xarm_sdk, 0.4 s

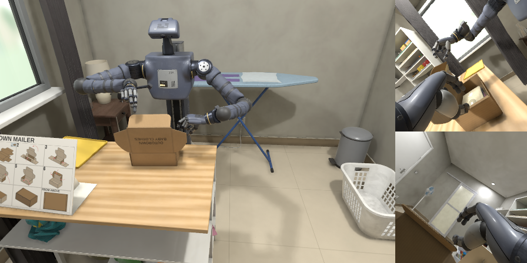R 553 -61 306, 74 25 -63, 59 24 78, 32, tips 15 23 125, 23 70 125, 6 70 125, -10 40 66, -22 39 59. L 488 159 151, 3 -56 -83, -5 82 -57, 31, tips 15 -24 125, 23 -70 126, 6 -70 125, -10 -40 66, -22 -39 59. Base. Camera 1597 385 745, -87 -13 -47, -12 99 -3
right.set_servo_cartesian([553.1, -60.5, 305.9, 129.1, 1.7, 109.8])
right.set_gripper_position(282)
right.move_thumb(15.2, 23.4, 124.7)
right.move_index(23.3, 70.4, 125.5)
right.move_middle(6.2, 70.0, 125.0)
right.move_ring(-9.6, 40.5, 66.2)
right.move_little(-21.5, 38.9, 59.3)
left.set_servo_cartesian([488.0, 158.9, 151.4, -145.6, -0.1, -176.9])
left.set_gripper_position(276)
left.move_thumb(14.8, -23.7, 124.7)
left.move_index(23.3, -69.7, 125.8)
left.move_middle(6.3, -70.1, 125.2)
left.move_ring(-10.0, -40.3, 66.0)
left.move_little(-21.7, -39.0, 59.2)
base.move(0.0, 0.0, 0.0)

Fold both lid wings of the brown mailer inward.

right.set_servo_cartesian([572.8, -96.3, 305.7, 136.7, 1.9, 125.8])
right.set_gripper_position(283)
right.move_thumb(15.3, 23.5, 124.7)
right.move_index(23.4, 70.6, 125.0)
right.move_middle(6.1, 70.2, 124.8)
right.move_ring(-9.7, 40.3, 65.9)
right.move_little(-21.4, 38.9, 59.4)
left.set_servo_cartesian([505.5, 210.4, 183.0, -148.3, 0.6, -177.8])
left.set_gripper_position(280)
left.move_thumb(14.7, -23.8, 124.7)
left.move_index(23.4, -69.9, 125.8)
left.move_middle(6.5, -70.4, 125.8)
left.move_ring(-10.0, -40.4, 65.3)
left.move_little(-21.5, -39.1, 59.2)
